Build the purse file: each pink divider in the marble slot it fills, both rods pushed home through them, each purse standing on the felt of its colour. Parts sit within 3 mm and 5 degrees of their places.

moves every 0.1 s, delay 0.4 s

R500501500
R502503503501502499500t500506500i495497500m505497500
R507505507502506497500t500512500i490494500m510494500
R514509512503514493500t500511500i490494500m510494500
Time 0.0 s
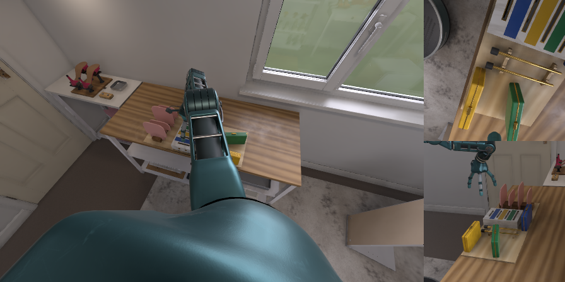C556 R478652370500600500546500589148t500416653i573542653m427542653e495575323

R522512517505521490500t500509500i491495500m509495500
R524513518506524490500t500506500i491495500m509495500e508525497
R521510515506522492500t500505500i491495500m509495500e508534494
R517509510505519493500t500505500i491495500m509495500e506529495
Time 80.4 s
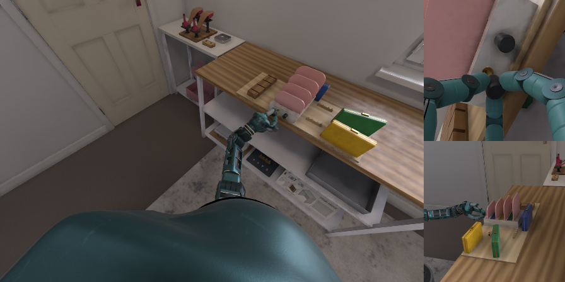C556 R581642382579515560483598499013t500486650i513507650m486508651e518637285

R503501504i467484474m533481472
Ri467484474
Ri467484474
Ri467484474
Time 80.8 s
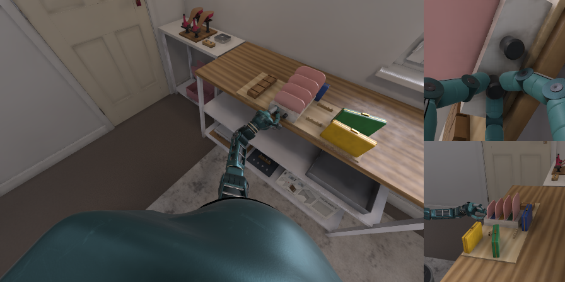C556 R584642384578514561483599499013t500486650i513507650m486508651e520634288

Ri467484474
Ri467484474
Ri467484474
R501501501500500500500t500517490i474488482m527485481
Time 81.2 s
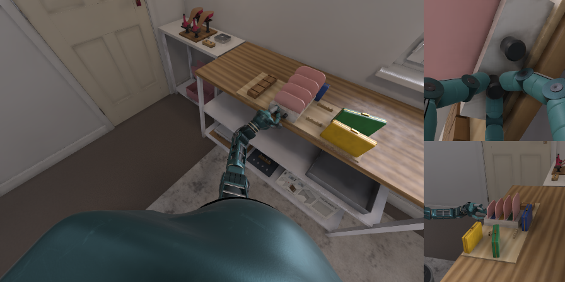C556 R584642385578514561483599499013t500486650i513507650m486508651e520634288

Rt500506497i490495495m510494495
Rt500499500i500500501m500500501
Rt500499500i501500500m499500500
Rt500498500i501500500m499501500
hold
Ri500500499
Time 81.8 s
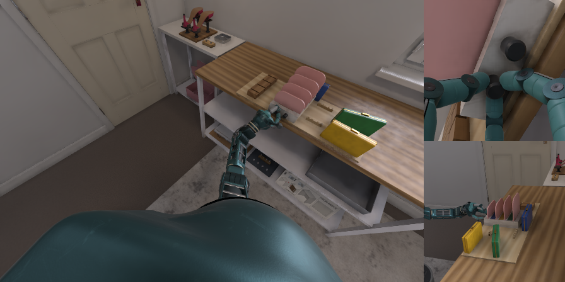C556 R584641385578514561483599499016t500485650i514508651m485508652e520634288

Rm499501500
R500502500
R495501496
R489500492t500498500i501501500m498501500
R487499490502500502500t500490501i508505501m492505500
R488499491504500505500t500483502i514508502m487508501
R491501493510500512500t500485502i513508502m488507501
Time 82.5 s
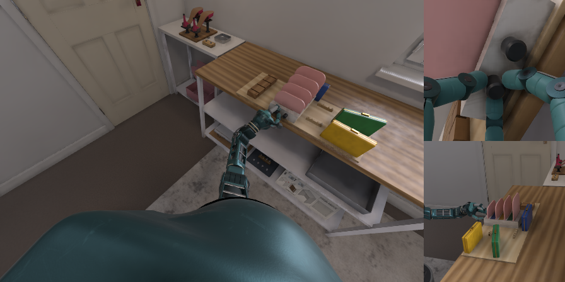C556 R584641385578514561483599499019t500483650i516509651m484509651e520634288

R495502494515500518500m492505501
R496504495519500522500t500496500
R496505495522502524500i502501500
R497505495523503525500
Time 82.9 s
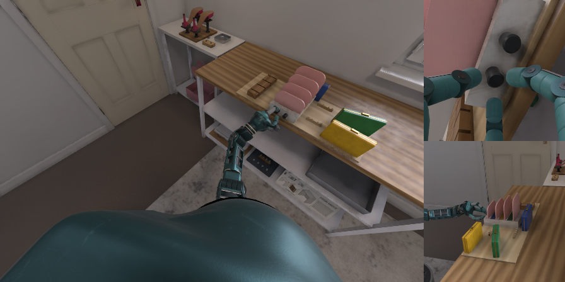C556 R579641381577515562478598503042t500470652i525514652m474515652e517638282

R498505495523505524500
R497506495524506523500
R497506496524508523500
R497506496524509522500
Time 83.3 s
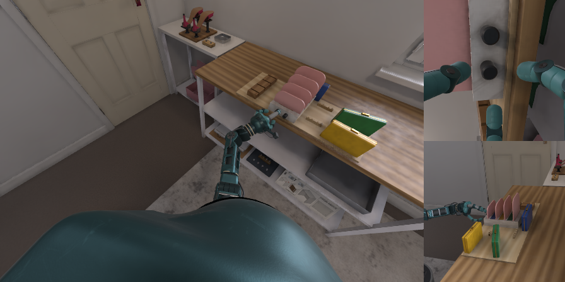C556 R577642379572521566449580531055t500464652i531518653m469518653e515639281

R497505496523511521500
R497506496523512520500
R497505496524513519500
R496506496524515518500
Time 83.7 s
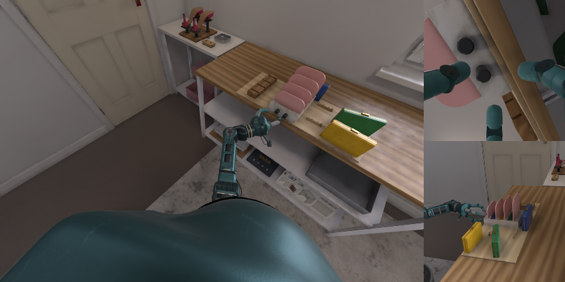C556 R576644377571521567432544559055t500464652i531518653m469518653e513638283

R496505497524516518500
R496506497523518517500
R496505497523519516500
R496504497523519515500
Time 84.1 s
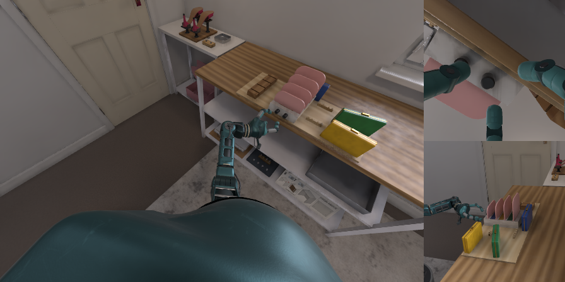C556 R575646374577519561438500578055t500464652i531518653m469518653e512635288

R496504497522520515500
R496505497522521514500
R495504497522522514500
R496504497521523513500
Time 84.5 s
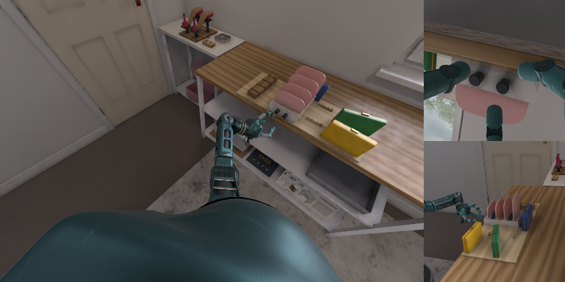C556 R573648373587520546465459584055t500464652i531518653m469518653e512629296

R496503497521523513500
R496504496521523513500
R496504496520524513500
R497504496520524514500
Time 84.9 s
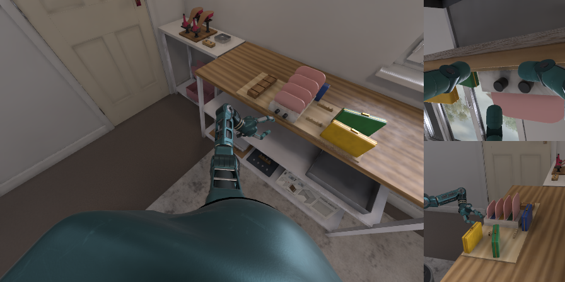C556 R571649370593526525501429571055t500464652i531518653m469518653e513621304

R497504496519524514500
R497504495519524514500
R497503494518524515500
R497504493518524516500
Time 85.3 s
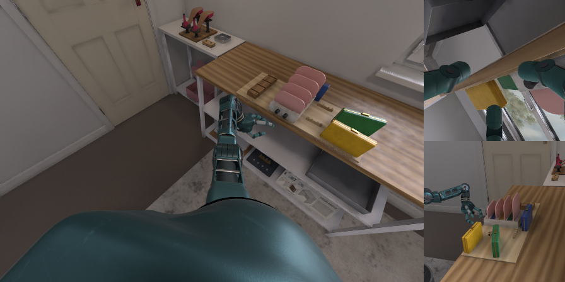C556 R569651368592539502535416541055t500464652i531518653m469518653e516614309

R497504493517524517500
R497505492516523518500
R497505492515523520500
R497505491514522521500
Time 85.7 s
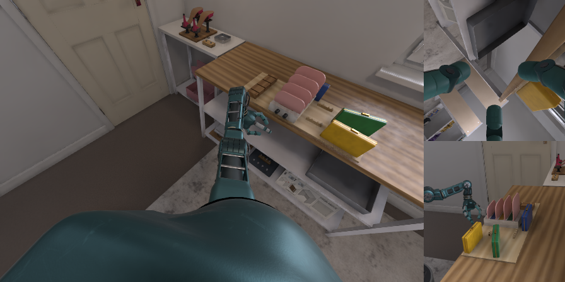C556 R567653365579559485560420500055t500464652i531518653m469518653e521612309

R498505490513521523500
R498507488512520524500
R498508488511519526500
R497509486509518527500
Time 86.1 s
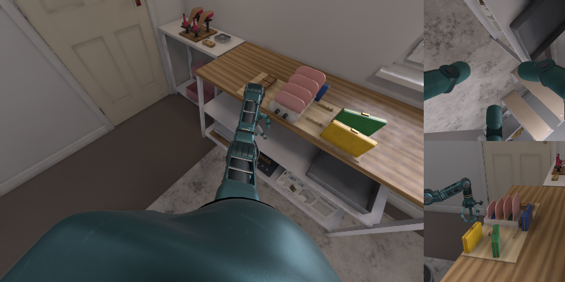C556 R565655362553582479572443461055t500464652i531518653m469518653e529615305

R498509485508516529500
R497511483506514530500
R497513483505512530500
R497513483503510528500
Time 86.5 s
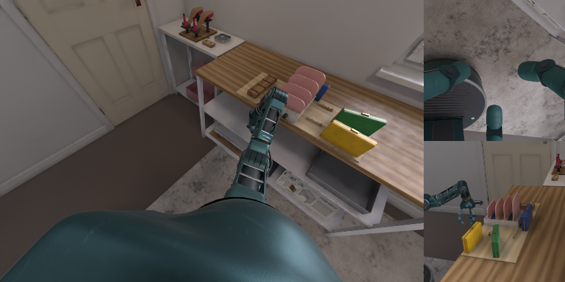C556 R563658357515598484571478433055t500464652i531518653m469518653e539619297

R498512484501507524500
R498510488500504517500
R498507492500502510500
R499504496500501504500
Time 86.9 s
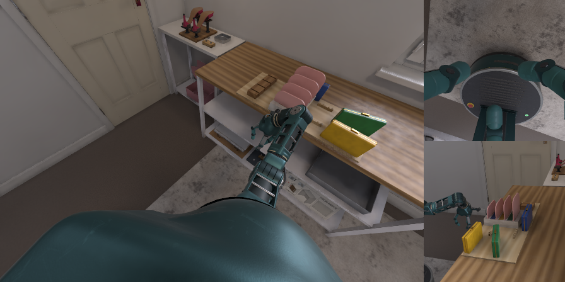C556 R560662350471595494558512419055t500464652i531518653m469518653e548623288

hold
hold
R500501500500500500500
R500498500
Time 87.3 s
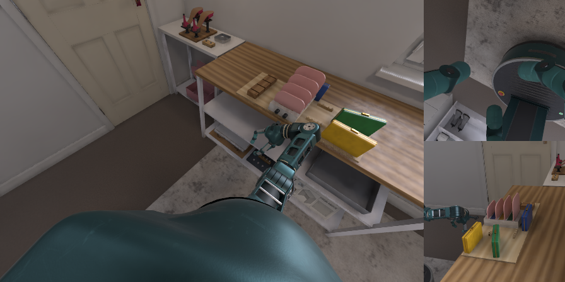C556 R559665346450587497549525416055t500464652i531518653m469518653e551623285

R500494500e500493500
R500489501e500487500
R500484501e500482500
R500481500e500480500
R500476500e500478500
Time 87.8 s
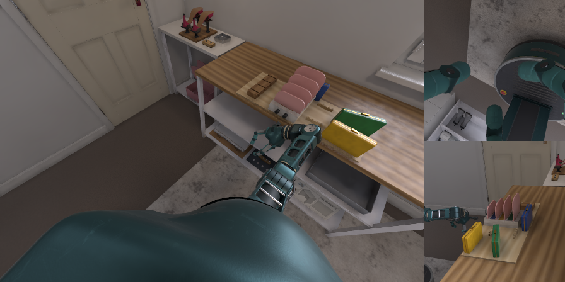C556 R559665345450587497548525416055t500464652i531518653m469518653e551623285

R500475500e501478500
R500478500e501478500
R500481500e500478500
R500481500e500478500
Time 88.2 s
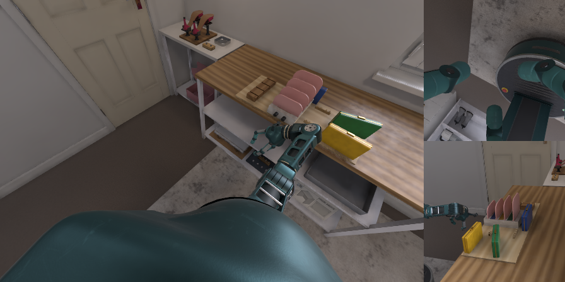C556 R559664346450587497548525416055t500464652i531518653m469518653e551622285

R500480500e500478500
R500479500e501478500
R500480500e501478500
R500480500e501478500
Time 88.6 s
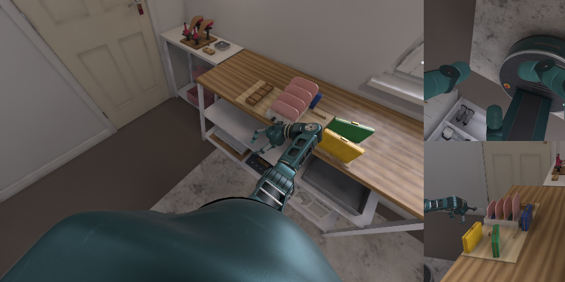C556 R559663346450587497548525416055t500464652i531518653m469518653e551623285

R500481500e500478500
R500480500e501478500
R500479501e501478500
R500480501e501479500
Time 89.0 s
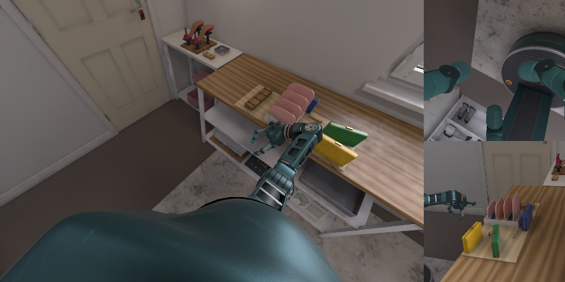C556 R559663346450587497548525416055t500464652i531518653m469518653e551622285

R500482500e500479500
R500480500e500478500
R501479500e501478500
R501480500e501479500
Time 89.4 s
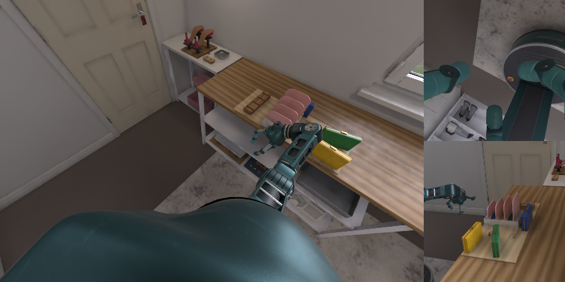C556 R559663346450587497548525416055t500464652i531518653m469518653e551622285

R500483500e500480500
R500482500e500479500
R500481500e500478500
R500480500e500478500
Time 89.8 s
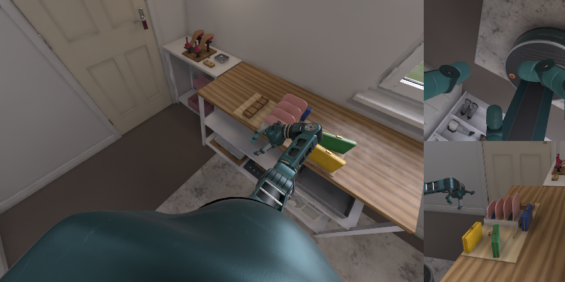C556 R559663346450587497548525416055t500464652i531518653m469518653e551622285

R500482500e500479500
R500486501e500479500
R500491501e500485500
Re500493500
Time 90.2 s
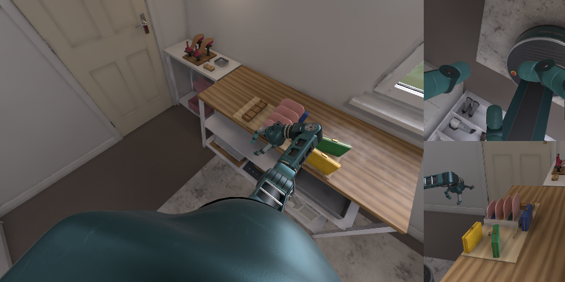C556 R559663346450587497548525416055t500464652i531518653m469518653e551622285

hold
hold
hold
hold
